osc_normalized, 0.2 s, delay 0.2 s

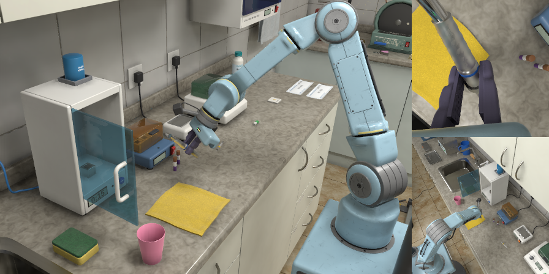R 560 122 151, 43 38 -82, 83 -53 20, 18. Base. Camera -1 979 724, 44 -76 -47, -86 -51 3

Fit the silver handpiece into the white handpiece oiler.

[0.079, 0.177, 0.025, 0.135, -0.100, -0.148, 0.74, 0.000, 0.000, 0.000]
